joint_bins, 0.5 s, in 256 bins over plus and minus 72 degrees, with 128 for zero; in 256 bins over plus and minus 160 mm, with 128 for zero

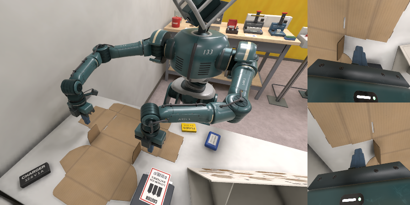R joints 85 55 -88 76 88 -88 21, 530 -386 72, 0 0 -100, 0 100 0, 0. L joints 82 1 -82 62 79 -93 61, 528 -32 72, 0 -1 -100, -2 100 -1, 0. Torso joints 383. Base. Camera 823 128 628, -67 -33 -66, -44 90 0

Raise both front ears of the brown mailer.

125 164 122 168 127 137 133 1 120 152 125 187 125 126 162 0 128 128 128 128
